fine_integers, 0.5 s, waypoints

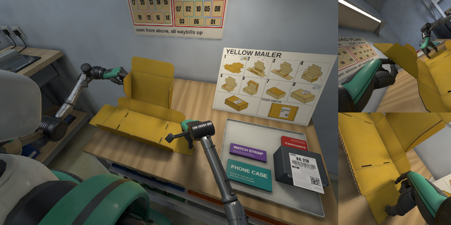R 471 -217 796, 0 0 -100, 83 56 0, 47, tips 14 4 123, 15 89 124, 6 43 74, -10 40 66, -22 39 59. L 626 136 913, 15 -65 -75, -16 73 -66, 0, tips 33 -78 95, 28 -110 122, 5 -40 64, -10 -38 59, -22 -37 55. Base. Camera 102 -326 1392, 61 30 -73, 35 -93 -9
47092,-21650,79582,-14716,-27748,-53,4738,1430,386,12313,1504,8916,12418,636,4332,7398,-1007,4013,6601,-2167,3898,5948,62647,13632,91278,-3067,28461,-10768,0,3295,-7772,9453,2845,-11010,12156,524,-4028,6421,-990,-3757,5898,-2161,-3723,5470,0,0,0

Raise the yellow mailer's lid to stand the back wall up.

47016,-21759,78546,-14641,-27699,126,5014,1257,281,12321,1507,9303,12418,638,4334,7406,-1013,3990,6649,-2129,3904,5946,53290,14063,91566,-1471,30062,-8042,0,3307,-7772,9506,2932,-11053,12136,524,-3966,6453,-994,-3742,5893,-2134,-3723,5467,-7,-1,0
